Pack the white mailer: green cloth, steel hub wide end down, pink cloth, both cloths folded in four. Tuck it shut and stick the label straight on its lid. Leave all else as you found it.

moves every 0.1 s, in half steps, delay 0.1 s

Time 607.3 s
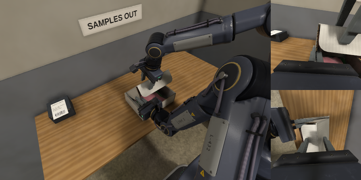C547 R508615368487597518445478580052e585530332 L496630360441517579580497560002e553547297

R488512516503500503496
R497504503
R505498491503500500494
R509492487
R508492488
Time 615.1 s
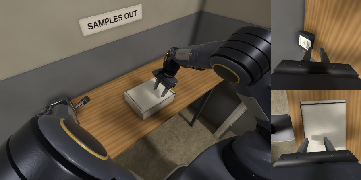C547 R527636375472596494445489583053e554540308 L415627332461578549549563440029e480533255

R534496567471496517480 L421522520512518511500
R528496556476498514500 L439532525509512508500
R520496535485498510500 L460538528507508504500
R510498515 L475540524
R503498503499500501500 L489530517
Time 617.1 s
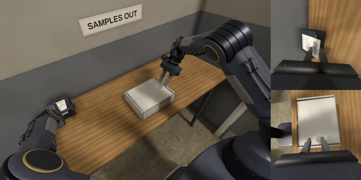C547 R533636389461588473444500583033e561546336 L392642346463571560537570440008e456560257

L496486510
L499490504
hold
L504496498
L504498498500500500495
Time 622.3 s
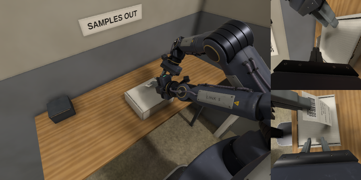C547 R534636389461588473444500583033e561547336 L517621376450546573526589461000e586555278

hold
hold
hold
L496498496
hold
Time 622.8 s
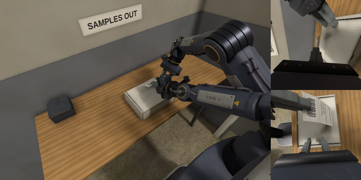C547 R534636389461588473444500583033e561547336 L517621376450547573526589461000e585555278

hold
hold
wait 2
Le493492502
hold
L498498496e490490502
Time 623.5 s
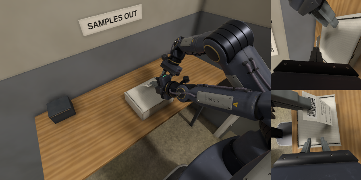C547 R534636389461588473444500583033e561547336 L516621376450546573526589461000e585554278

Le487488502
Le486488503
R499506499 L500506497
R497516500 L503516497
R496522502 L501524496
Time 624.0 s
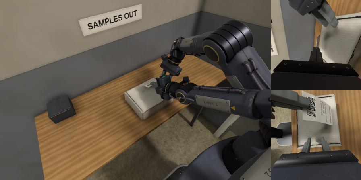C547 R533637390461588473444500583033e561547336 L516623376450547573526589461000e582551278

R496522502 L501526496
R497520500 L501526496
R499516499 L503524494e491500513
R499514499 L504524490
R499510499 L504522490
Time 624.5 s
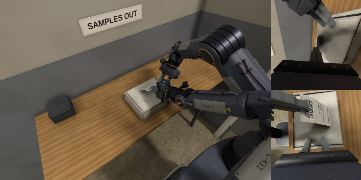C547 R533643390461588473444500583033e560550338 L517630375450546573526589461000e581553281

R500504497 L504524490
L505526488
L505524488
L505524491499500499500
L504522493
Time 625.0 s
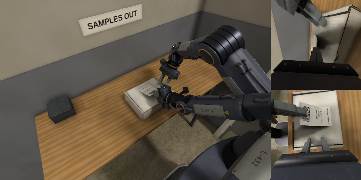C547 R533643390461588474444500583033e560551339 L518636373450547573526589461000e581555283

L504520493
L501516493e495504509
L500510494500500500514e489496509
L501502496500500500511e493496504
L501494496
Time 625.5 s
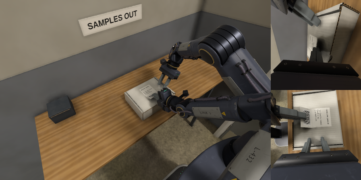C547 R533643390461588473444500583033e560551339 L519641372451547573526588461001e580556286

hold
hold
hold
L499496499
hold
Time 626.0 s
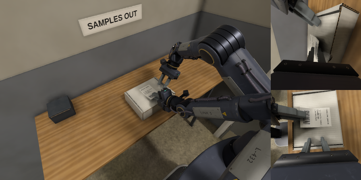C547 R533643390461588474444500583033e560551339 L519641372451547573526588461011e580556285

hold
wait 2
L501498496
L504492490
L509486484
L512478478497500497500
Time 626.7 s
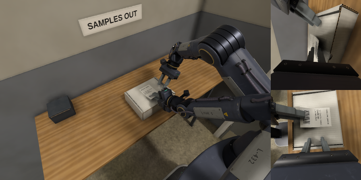C547 R533643390461588474444500583033e560551339 L520639370451547573526588461011e580555284

L512472481493498493497
L501472496485498489500
L493474510480500487500
L492484509485500489500
hold
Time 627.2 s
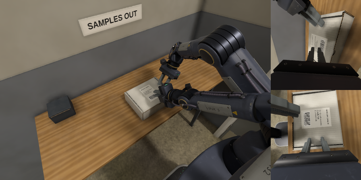C547 R533643390461588474444500583033e560551339 L521633370455559567534581451011e582552278

hold
L499498499
L486500517493500496500e477494522
L469500545484500491494e449492549
L451504564480500487500e432498568
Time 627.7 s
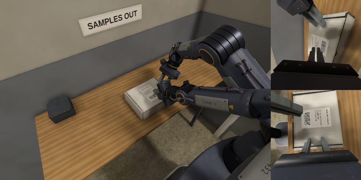C547 R533643390461588474444500583033e560551339 L519633372457563564536577448000e581551280

L447508571480500487500e423506574
L456514565484500488500e425510566
L465522549488500492500e435514555
L477528531e458518540
L489530515499502499500e480518525
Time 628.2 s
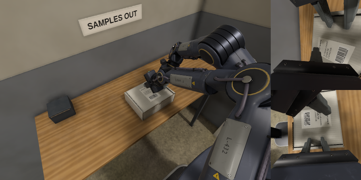C547 R533643390461588474444500583033e560551339 L507637389463576553543565437000e563553297

L501526499
L508516486
L516510474
L523504467
L527504459
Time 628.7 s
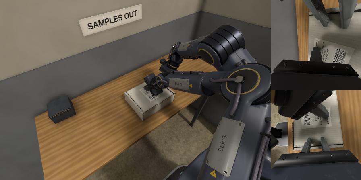C547 R533643390461588474444500583033e560550338 L509642387463576554543565437000e561555299

L527504457
L527504457
L527504457
L527504457
L527504457
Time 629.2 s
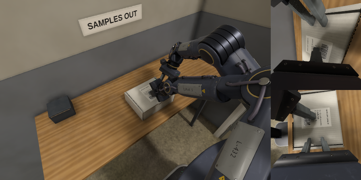C547 R533643390461588474444500583033e560551339 L515642377463576554542565437000e567551292

L524504462
L519504471
L512504481
hold
hold
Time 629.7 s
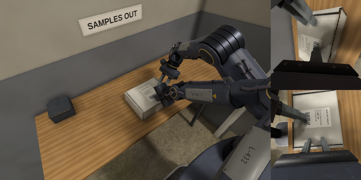C547 R533643390461588474444500583033e560551339 L520643371463576554542565437000e572549286

R503482500 L504484490
R510460501500502497500 L505464486499498499500
R517442499500508497500 L501448479500494497500
R524440495498512496509 L490446472500490494514e506476467
R534450490498518493500 L479452464498484490513e500478470
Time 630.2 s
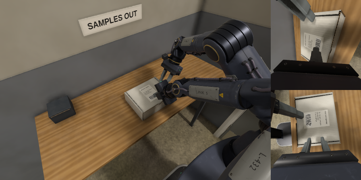C547 R535635391461589475447501585033e562547336 L520635368463577553545564438000e573545282

R542456487498526490517 L467458456497478489525e496478475
R549464483500532489500 L460470449497474489500e494480480
R552468480498534487507 L454474446497472486529e491482483
R553474478498536487500 L454476444497470483500
R554474480498536487508 L451476444497470483527
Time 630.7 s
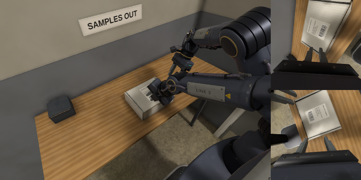C547 R548624387464592484472506596057e566537327 L511626355462582542565556449029e572539275

R554472480498536487500 L454476444497470486500
R556472478497536486508 L454476444497470486511
R552472480495534487500 L456476445497470486500
R549474480497532489504 L453476445495470485512e486488498
R543478483498528490500 L456476445495470485500
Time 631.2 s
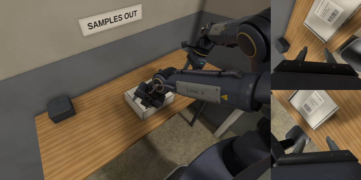C547 R562617383471595492506510599077e568531316 L499620341465589529584544468066e567534271

R535482486500522492500 L458478448497472486505
R519490491500512494500 L464482456497476489500
L472484466497480492500
L485490481498490496500
hold
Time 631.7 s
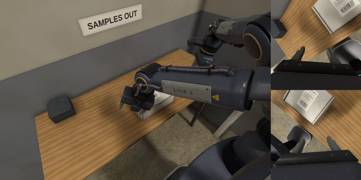C547 R568614380475597496520509598077e567530311 L489615330469593520593534487077e562531270

hold
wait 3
R499498499
hold
hold
hold
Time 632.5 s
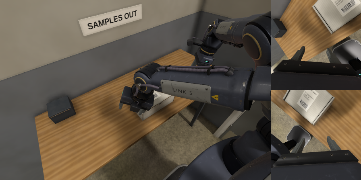C547 R568614381475597496519510598077e567530311 L489615329469593519593534487077e562531270

hold
hold
hold
hold
hold
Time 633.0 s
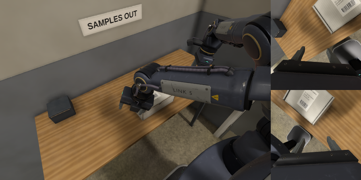C547 R568614381475597496519510598077e567530311 L489615329469593519593534487077e562531270

hold
hold
hold
hold
hold
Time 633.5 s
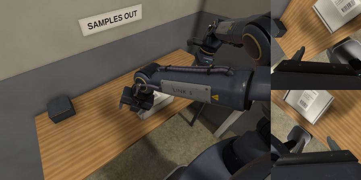C547 R568614381475597496519510598077e567530311 L489615329469593519593534487077e562531270

done
